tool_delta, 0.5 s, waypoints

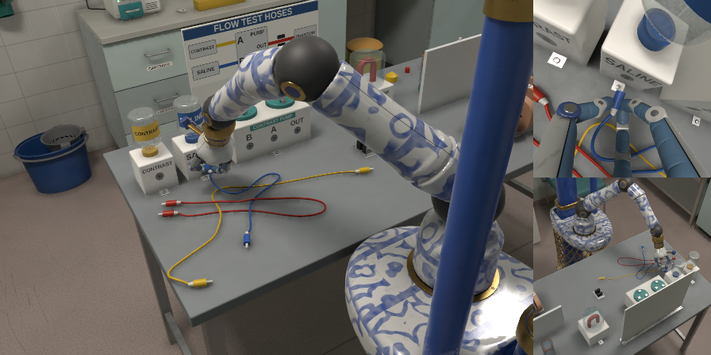R -178 669 1024, -21 86 47, 91 0 41, 6, tips 0 -22 145, 7 1 147, -2 2 146. Base. Camera 720, -4 57 82, 100 6 0

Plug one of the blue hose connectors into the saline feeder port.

R519499512501501499515t500522488i468485472m528483473 B500500500
